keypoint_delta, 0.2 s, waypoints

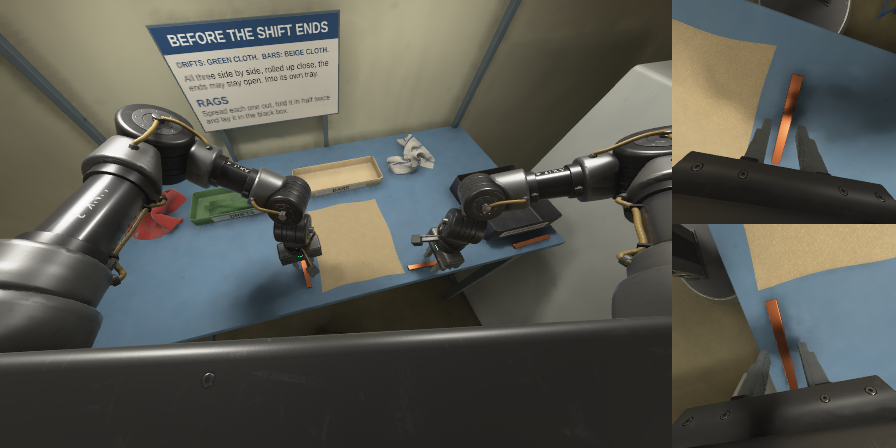R 294 645 274, 0 100 0, -19 0 98, 40. L -98 644 268, 0 100 0, -96 0 -29, 34. Base. Head -3 57. Camera 671, 0 84 54, 100 0 0

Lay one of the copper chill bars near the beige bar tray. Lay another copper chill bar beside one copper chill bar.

R498514500498500505502500495 L500514500500500500500500500 B500500500 E497500
